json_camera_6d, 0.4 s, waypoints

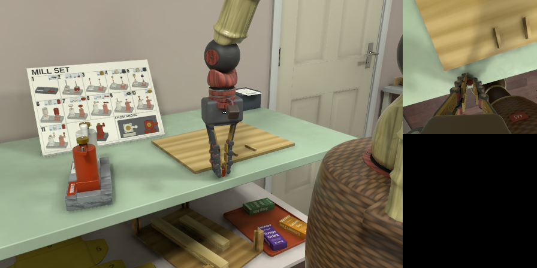R 53 83 866, 2 94 33, 96 -11 26, 14. Camera 1253, -2 -94 -33
{"arm": {"position": [0.053, 0.083, 0.866], "rotation": [-0.277, -0.311, 0.909, 0.961, -0.109, 0.256], "gripper": 0.014}}

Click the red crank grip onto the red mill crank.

{"arm": {"position": [0.027, 0.005, 0.826], "rotation": [-0.286, -0.313, 0.906, 0.958, -0.110, 0.264], "gripper": 0.010}}
